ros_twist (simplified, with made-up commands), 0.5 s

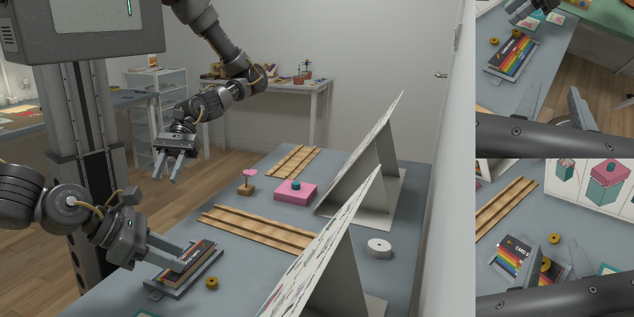R 521 -112 84, 44 67 -59, 84 -55 1, 37. L 298 22 134, 37 -73 -58, -89 -46 0, 38. Base. Camera 990 -407 487, -66 65 -37, 71 70 -3

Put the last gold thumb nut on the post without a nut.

right_twist: {linear: {x: 0.021, y: 0.050, z: -0.026}, angular: {x: 0.03, y: -0.02, z: -0.70}}
right_gripper: {position: 0.037}
left_twist: {linear: {x: 0.001, y: 0.001, z: -0.001}, angular: {x: 0.00, y: 0.00, z: 0.00}}
left_gripper: {position: 0.038}
cmd_vel: {linear: {x: 0.000, y: 0.000}, angular: {z: 0.000}}
